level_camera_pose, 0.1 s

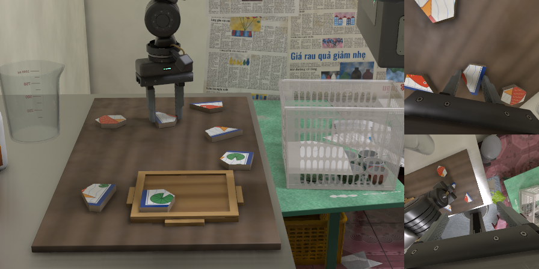R -46 173 1466, 0 100 0, 10 0 100, 110. L -81 485 1339, 0 100 0, -95 1 -32, 47. Base. Camera 1426, 0 37 93, 100 1 0
R489543617500600500510500600110 L480621585500600500405501468047 B500500500

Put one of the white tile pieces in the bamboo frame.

R488543617500600500510500600110 L480620585500600500405500468037
